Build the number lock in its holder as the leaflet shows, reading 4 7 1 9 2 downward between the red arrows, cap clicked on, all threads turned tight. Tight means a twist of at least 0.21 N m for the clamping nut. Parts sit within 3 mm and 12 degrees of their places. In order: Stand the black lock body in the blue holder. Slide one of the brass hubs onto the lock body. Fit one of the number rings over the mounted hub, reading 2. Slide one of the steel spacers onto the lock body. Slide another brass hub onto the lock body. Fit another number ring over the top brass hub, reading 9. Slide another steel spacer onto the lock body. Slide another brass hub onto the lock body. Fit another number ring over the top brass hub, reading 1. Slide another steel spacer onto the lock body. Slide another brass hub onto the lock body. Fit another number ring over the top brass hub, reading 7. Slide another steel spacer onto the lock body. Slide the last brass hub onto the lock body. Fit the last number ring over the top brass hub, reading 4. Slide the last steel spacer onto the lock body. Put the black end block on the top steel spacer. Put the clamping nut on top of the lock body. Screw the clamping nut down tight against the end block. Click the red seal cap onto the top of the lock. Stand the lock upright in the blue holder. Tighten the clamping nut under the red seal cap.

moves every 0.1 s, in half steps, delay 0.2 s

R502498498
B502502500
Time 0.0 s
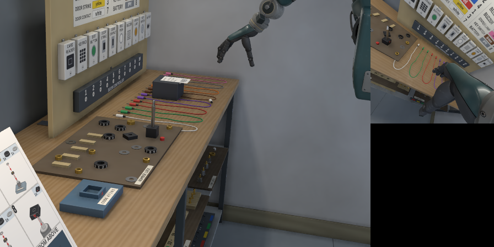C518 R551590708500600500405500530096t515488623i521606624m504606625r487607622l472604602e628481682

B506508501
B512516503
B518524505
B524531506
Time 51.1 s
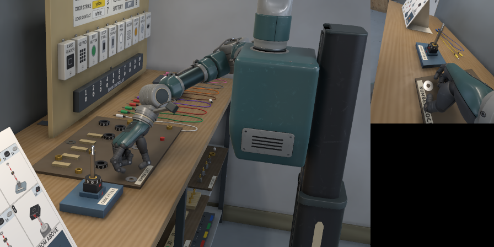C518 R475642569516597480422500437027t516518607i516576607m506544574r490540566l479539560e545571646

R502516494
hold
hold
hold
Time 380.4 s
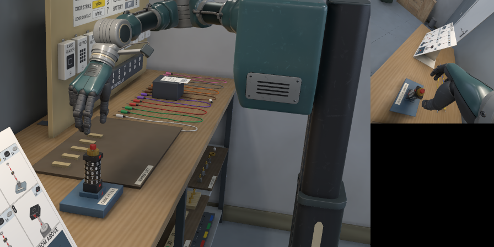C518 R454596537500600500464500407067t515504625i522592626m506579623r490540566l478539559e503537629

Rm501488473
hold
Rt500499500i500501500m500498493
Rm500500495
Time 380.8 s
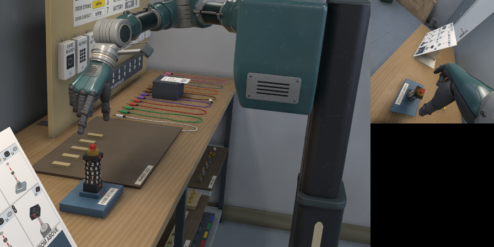C518 R454596537500600500464500407072t515488623i515605623m506544580r490540566l478539559e503537629

Rt500507502i500494502
R500506498t500512501i499485502
R500514498t500511501i499482497
R500520498t500510499i500487493
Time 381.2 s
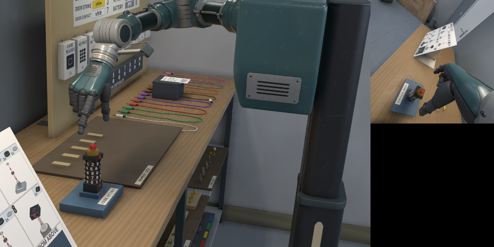C518 R454596537500600500464500407067t515491624i515602624m506544574r490540566l478539559e503537629

R500522498500498500500t500509495i501489486
R498522498t500511488i501489487
R498520498t501511484i501490491
R498520498t501509487i501498496
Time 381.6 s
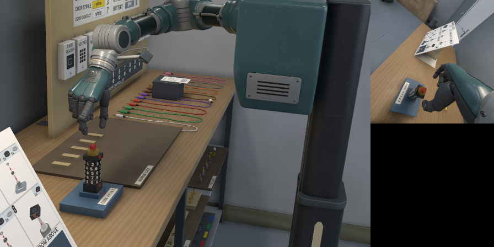C518 R454601537500600500465500406041t515507622i515581614m506544574r490540566l478539559e502539629

R500520498i500498499
R500520498t500503498
R500518498i500499500
R500512496t500505499i501496498m500500499r500500499l501500499
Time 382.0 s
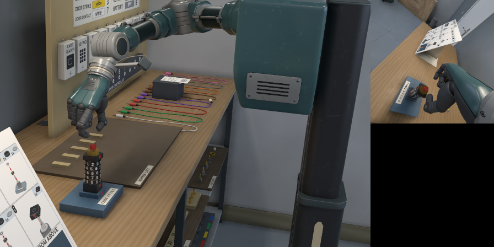C518 R453605537500600500465500406026t516518607i516574608m506544574r490540566l478539559e502542628

Rt500503500i500499500m501500500r500500501l501500501
Rt500503499i500496499m500500499r500500499l501500500
R502500498t501500500i500501501m500500501r500500501l500500501
hold
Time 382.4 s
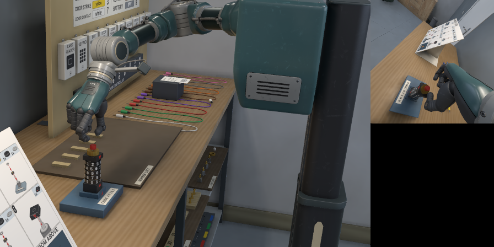C518 R453607537500600500465500406021t517522606i517571607m506544574r490540566l479539559e502543628

hold
Rt500499500
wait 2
R502508498500498500500
R502518498t500504500i500496499m500500499r500500499l500500499
R502524498t500502500i500498500l500501500
R502522498t500503500i500497499l500500499e498504498
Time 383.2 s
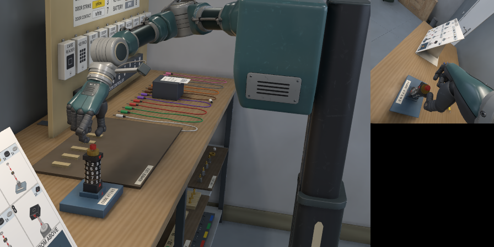C518 R453608537500600500466500406022t517521606i517572608m506544575r490540566l479539560e502543628

R502518498t500507498i501493498m500500497r500500497l500500498
R502512496t500500501i500501500m500500501r500500501l501500500
R502512496t500498501m500500501l500500501
R502512498r500500502
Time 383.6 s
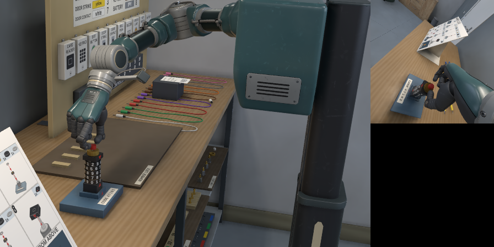C518 R453613537501600500466500406013t517527605i518566606m506544572r490540564l478539558e502545628

hold
R502502498
hold
hold
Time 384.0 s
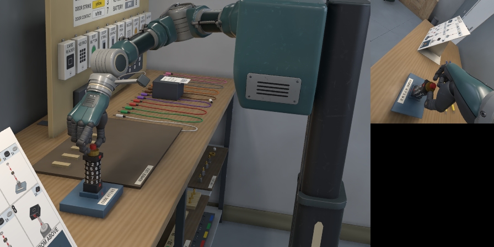C518 R454615537500600500466500406019t517523607i517571607m506544574r490540566l478539560e502546627

R502502496t500506500i500495501
R504504496t500511500i501489501
Rt500503499i500498499r500500499
Rt501503498i501498497m500500498r500501498l501500498
R502502498t501502498i500500498
Rt501504498i500497499m500500498r500500498
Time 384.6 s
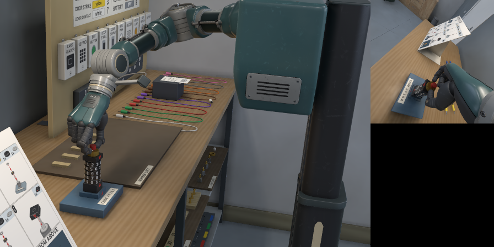C518 R454615537500600500466500406012t517528607i517566608m506544574r490540566l478539559e502546627

R502504498m500500498r500500498l500501499
R502506498500504502500t501505499i501495499l500501499
R502506498500514500500t501506499i501494499
R502506496502522500500i501494498m500500499r500500499l500500499
R502508496502526498500t502508498i501493498
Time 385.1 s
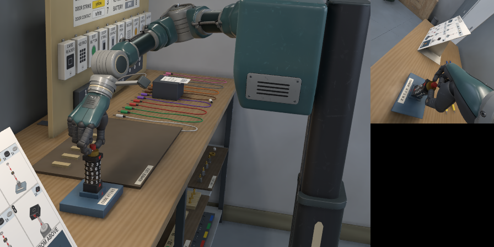C518 R454615537500600500465500406012t517528605i517567607m506544571r490541563l479540557e502546628

R502508498500528498500m500500499r500500499l500500499
R502508498500530498500
R504508498500530500500t503510497i501492498m500500499r500501499
R504508498500530500500
